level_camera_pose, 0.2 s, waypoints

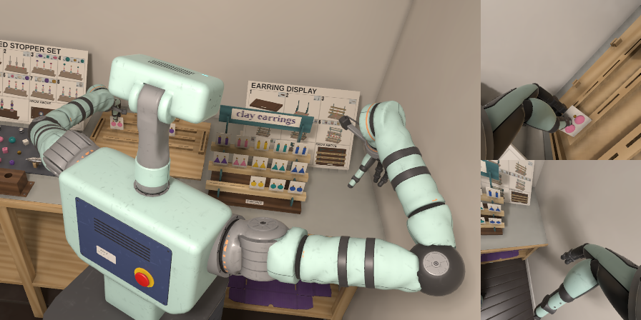R 367 666 732, -23 96 -13, 83 26 50, 81, tips 13 -10 103, 18 89 104, 3 90 105. L -355 1020 1364, 1 99 11, -5 11 -99, 0, tips 13 -32 105, 18 -44 106, 3 -45 105. Base. Camera 1089, 7 65 76, 99 -11 0
R592667433477596487583526550081t500500500i500500500m500500500 L411755591501599511495511401000t500500500i500500500m500500500 B500500500

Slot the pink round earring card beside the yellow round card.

R592667433478596486582526550081 L411748591t501491496i499507497m500502498 B500499501
